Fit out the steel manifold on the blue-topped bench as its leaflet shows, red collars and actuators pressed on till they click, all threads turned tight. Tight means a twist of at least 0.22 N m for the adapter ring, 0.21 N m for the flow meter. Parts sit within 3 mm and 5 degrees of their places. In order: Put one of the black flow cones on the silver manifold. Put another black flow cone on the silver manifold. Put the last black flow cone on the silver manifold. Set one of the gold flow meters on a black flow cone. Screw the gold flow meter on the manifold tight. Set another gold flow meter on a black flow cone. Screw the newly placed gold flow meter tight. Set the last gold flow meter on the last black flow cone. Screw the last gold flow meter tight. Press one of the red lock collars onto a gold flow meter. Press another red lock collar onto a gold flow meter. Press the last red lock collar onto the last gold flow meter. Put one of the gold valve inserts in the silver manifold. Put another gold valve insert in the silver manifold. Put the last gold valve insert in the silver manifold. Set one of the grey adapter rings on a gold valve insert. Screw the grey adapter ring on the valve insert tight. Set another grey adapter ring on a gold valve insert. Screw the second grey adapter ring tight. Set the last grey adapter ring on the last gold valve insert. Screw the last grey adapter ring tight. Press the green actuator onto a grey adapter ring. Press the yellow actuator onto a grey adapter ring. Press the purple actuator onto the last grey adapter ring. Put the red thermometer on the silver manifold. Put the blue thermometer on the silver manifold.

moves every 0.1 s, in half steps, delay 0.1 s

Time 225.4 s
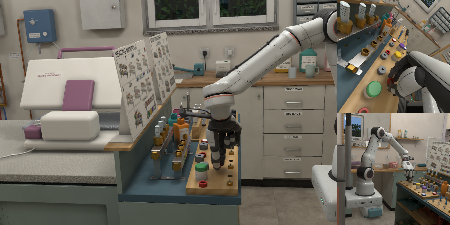C514 R539622571501600500520500598017t521544677i534583678m508582678r486558581l469559573e628515561

R475408509500488500500r499502498l500501499
R454414517500478500500
R429430524500468500500
R410446529500460500500
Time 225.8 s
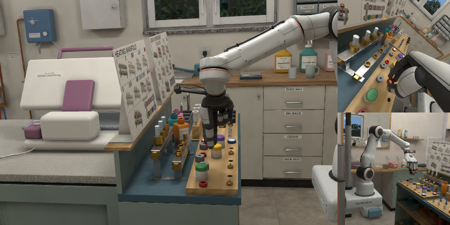C514 R531605573501600500508500600017t521544677i534583678m509582678r486560580l469560573e631514562

R400454532500456500500
R400458532499454502500
R402456533500454504500
R402456533500456504500
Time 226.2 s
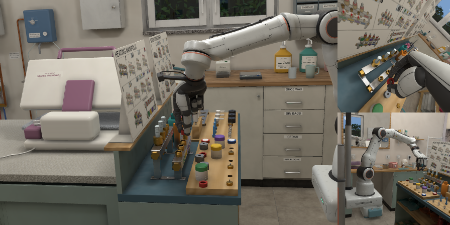C514 R509595580503600500475501597017t521544677i534583678m509582678r486560580l469560572e624516563

R410460529500460504500
R422468526500464504500
R447480519500474506500
R469496511500486506500
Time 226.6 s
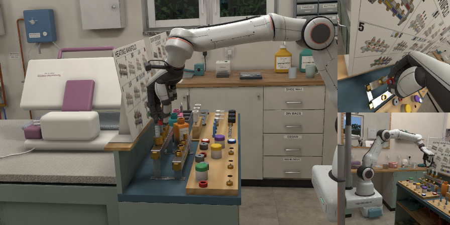C514 R490588586503600500448502585017t521544677i534583678m509582678r486560580l469560572e613521566

R487502505
R497502503500498504500
hold
hold
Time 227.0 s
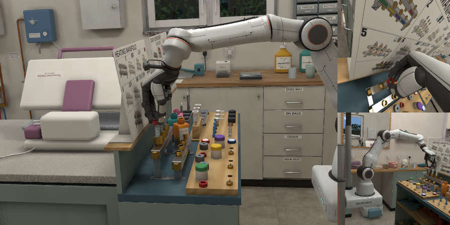C514 R488589586501600500445501584017t521544677i534583678m509582678r486560580l469560572e613521566

R502506505501500503500
R503514508
R502518505
R501520503
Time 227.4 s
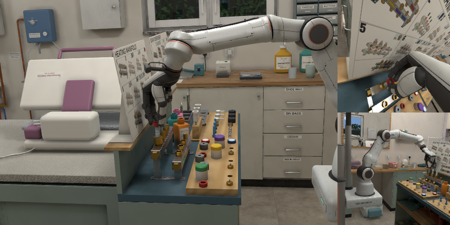C514 R488591587500600500445500584017t521544677i534583678m509582678r486560580l469560572e614520566

R501524503
R502528501
R502530501
R502524501
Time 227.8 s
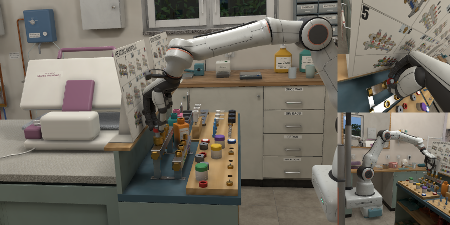C514 R488597587500600500445500584017t520544677i534583678m509582678r486560580l469560572e613521566

R502514501
hold
hold
R502502501t503530490i497486494m499486493r500501499
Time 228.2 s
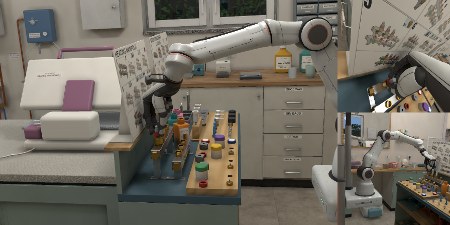C514 R488599587500600500445500584017t520544677i534583678m509582678r486560580l469560572e613521566

R502506501t504535487i496483493m499484492
R502512501t504536487m499483492
R502516501
R504524502
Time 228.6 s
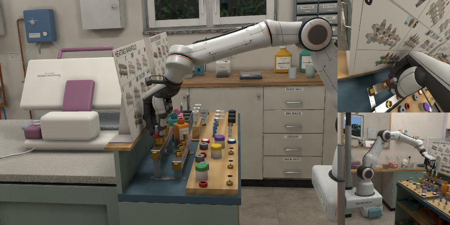C514 R488601587499600500445499584016t519544677i534582678m508581678r486561579l469560572e613521566

R502528501500500500500
R502530501t505537486i497484494
hold
hold
